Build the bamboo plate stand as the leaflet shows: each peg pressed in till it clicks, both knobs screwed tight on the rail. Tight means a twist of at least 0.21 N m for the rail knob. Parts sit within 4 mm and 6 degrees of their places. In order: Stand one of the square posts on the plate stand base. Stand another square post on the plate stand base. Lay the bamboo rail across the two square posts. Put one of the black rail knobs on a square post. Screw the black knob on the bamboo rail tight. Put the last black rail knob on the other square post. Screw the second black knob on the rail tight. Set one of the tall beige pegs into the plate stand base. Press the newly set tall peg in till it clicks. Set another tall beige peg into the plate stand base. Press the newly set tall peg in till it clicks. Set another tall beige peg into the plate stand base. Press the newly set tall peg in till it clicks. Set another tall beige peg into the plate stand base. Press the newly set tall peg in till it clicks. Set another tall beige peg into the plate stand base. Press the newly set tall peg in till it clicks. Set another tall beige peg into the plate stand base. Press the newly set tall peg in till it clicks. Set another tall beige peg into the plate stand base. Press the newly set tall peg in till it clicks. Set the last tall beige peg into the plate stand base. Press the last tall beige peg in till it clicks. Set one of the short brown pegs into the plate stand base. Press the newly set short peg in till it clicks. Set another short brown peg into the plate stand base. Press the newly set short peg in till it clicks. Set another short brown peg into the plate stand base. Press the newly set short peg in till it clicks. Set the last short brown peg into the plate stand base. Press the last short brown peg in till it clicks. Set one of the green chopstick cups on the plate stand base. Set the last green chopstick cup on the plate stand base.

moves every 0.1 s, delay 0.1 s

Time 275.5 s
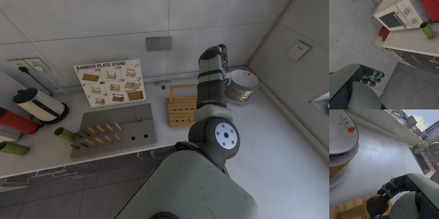C557 R597630389500600500558500419031t508517604i520563605m505559605r492534549e545564347 L357587208500600500599500488081t513510603i518411604m503411605r489410602e439506220 E452556

Rt505494500i500502500r500500505
R500499498t501500500m501502500
hold
Rt499503500m500501500r500500501
Rm500501500
Rr500500501
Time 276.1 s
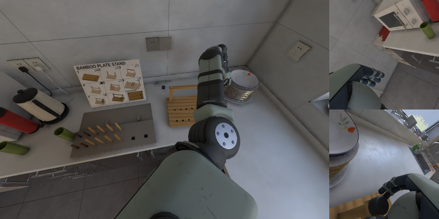C557 R597630389500600500559500419041t513512604i520566605m505566605r492534555e545564347 L357587208500600500599500488081t513510603i518411604m503411605r489410602e439506220 E452556

hold
R500499498500499500500
R500499498500491500500
R500499499500482500500
R499498499501472500500
R500498498501463500500
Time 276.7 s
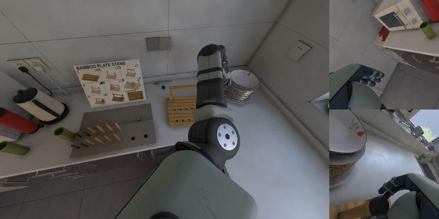C557 R597630389500600500573500431041t513513604i520566605m505566605r492534556e542560346 L357587208500600500599500488081t513510603i518411604m503411605r489410602e439506220 E452556

R500498498500456500500e484461489
R500499498500453500500
R499499499501455500500
R500499499501459500500t500502500i500498500m500498500
R500500499501469499500t500505500i500495500m500495500
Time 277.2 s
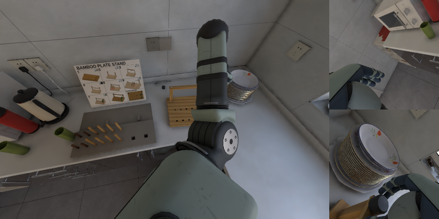C557 R597630389499600500600501507041t513513604i520566605m505566605r492534556e536540341 L357588208500600500599500488081t513510603i518411604m503411605r489410602e440506220 E452556

R500499499501478499500t500508500i500492500m500492500
R500499499500489500500i500495500m500495500
R500500499500498500500t500504500i500495500m500495500
R501500499500503500500t500504500i500496500m500496500
R500500499500505500500t500504500i500496500m500499500
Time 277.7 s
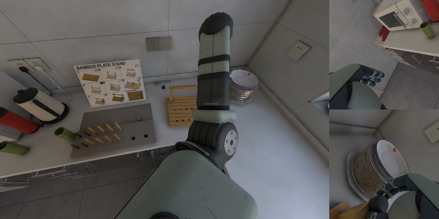C557 R596630389500600500594500533027t513519605i520558605m505559605r492534556e536536339 L357587208500600500599500488081t513510603i518411604m503411605r489410602e439506220 E452556

R500500499500510500500t500505499i500498500m500498499
R500500498500518500500t502515496i499494498m500493497r500500498
R501500498500528500500t503522493i498490497m499489496
R501499499500536500500t504519494m499490496r500500497
R501499499500543500500t506519494i498490497m499489496
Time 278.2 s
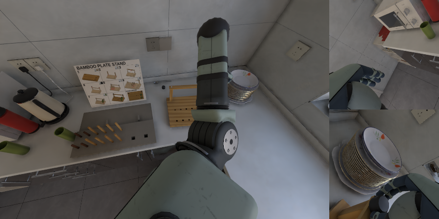C557 R597630389500600500600500500021t508523604i520556605m505557605r492534554e536539340 L357588208500600500599500488081t513510603i518411604m503411605r489410602e440506220 E452556

R501499498500546500500t510518495i499492498m500489497r500500498
R501499497500544500500t512516496i499493498m500490497r500500498
R500499497500540500500t514515497i499495499m500492498r500500498
R500499497500532500500t513507499i499499500m499495499r500500498
R499499497500523501500t506505499m499496499
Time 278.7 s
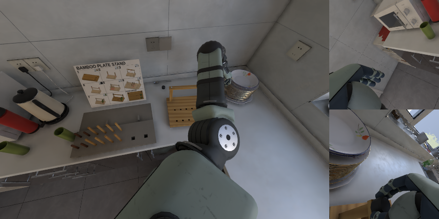C557 R597630389500600501571500429020t509523604i520553605m506559606r492534551e541557346 L357587208500600500599500488081t513510603i518411604m503411605r489410602e439506220 E452556

R498499496500512501500t500502500m499497500r500500501
Rt494499500i500501500m500499500
Rt494498500i501501500m500500499
R497499497499500501500i501502500m500500499
Rt496499499i500502500m500500499
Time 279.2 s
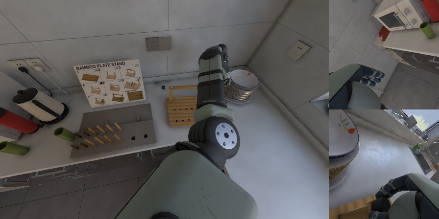C557 R597629389500600501558500419024t510521605i521554605m506560606r492534551e544564346 L356587208500600500599500488081t513510603i518411604m503411605r489410602e439506220 E452556

Rt497497499i500504500m500502500
Rt500493499i500509500m499505499r500500501
Rt503492500i500512500m499508499r500500503
Rt504494501i499508501m499504500
Rt504497501r500500503
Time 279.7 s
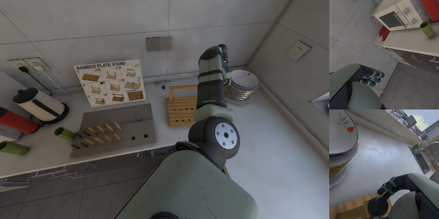C557 R597629389500600500558500419040t509514604i521565605m506567605r492534553e545564347 L357588208500600500599500488081t513510603i518411604m503411605r489410602e439506220 E452556

Ri499500500m500499500
Rm500499500
hold
hold
R500499499501491500500
R500499499501481500500
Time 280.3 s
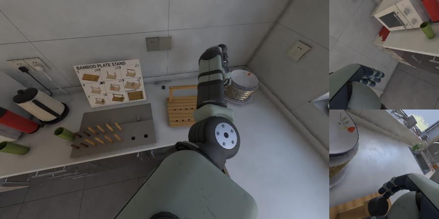C557 R597630389500600500559500419042t512512605i520566605m505567605r492534555e545564347 L357587208500600500599500488081t513510603i518411604m503411605r489410602e439506220 E452556

R499498499500471500500
R499498499500463499500
R500498498500457499500e484462490
R500499498500454500500
R499499499501455500500
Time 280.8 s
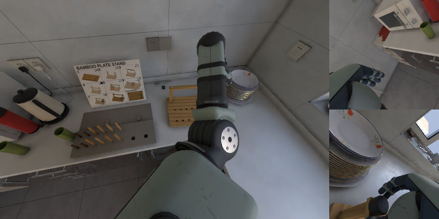C557 R597630389500600499594500465042t512512605i520566605m505566605r492534555e538547343 L357588208500600500599500488081t513510603i518411604m503411605r489410602e439506220 E452556

R500499499501459500500t500502500i500499500m500498500
R500500499500468500500t500505500i500495500m500495500
R500500499500478500500t500509500i500492500m500492500
R500500499501490500500t500510500i500490500m500495500
Rt500505500i500496500m500495500
